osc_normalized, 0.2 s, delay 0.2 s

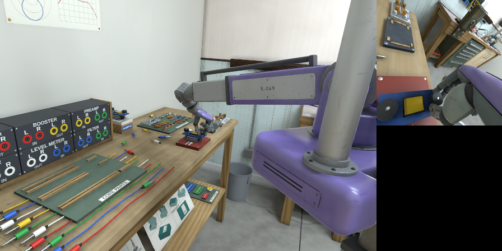R 667 74 64, 1 1 -100, 0 -100 -1, 17, tips 15 31 122, 24 64 123, 6 63 122, -8 28 64, -17 31 56. Base. Camera -312 568 466, 87 -37 -32, -38 -92 5

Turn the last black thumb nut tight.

[0.006, -0.003, -0.002, 0.002, 0.002, -0.399, 0.92, -0.017, -0.096, 0.037, 0.008, 0.042, 0.012, -0.001, 0.042, 0.016, 0.000, 0.000, 0.000, 0.000, 0.000, 0.000, 0.000, 0.000, 0.000]
